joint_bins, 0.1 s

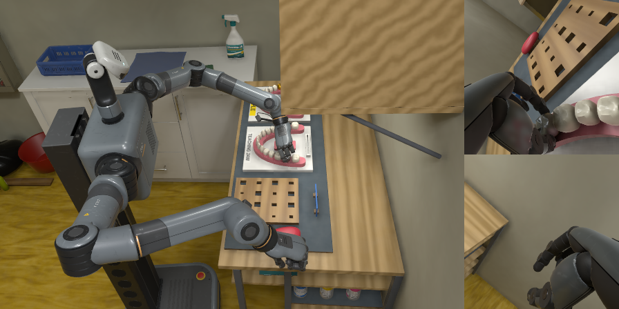R joints 85 114 -85 120 88 -50 30, 539 -430 330, 0 -1 -100, 100 -1 0, 13, tips 17 26 123, 25 66 125, 6 44 75, -13 40 67. L joints 45 64 -55 88 113 -51 -83, 600 232 66, 27 -7 -96, 4 100 -6, 14, tips 16 -25 123, 25 -67 125, 6 -45 63, -14 -43 57. Torso joints 770. Camera 473 -1008 1270, -6 73 -69, 100 -1 -9

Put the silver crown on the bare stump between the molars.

128 127 128 128 128 128 128 35 128 128 128 128 128 128 128 128 128 128 128 128 128 128 128 128 128 128 128 1 128 128 128 128 128 128 128 128 128 128 128 128 128
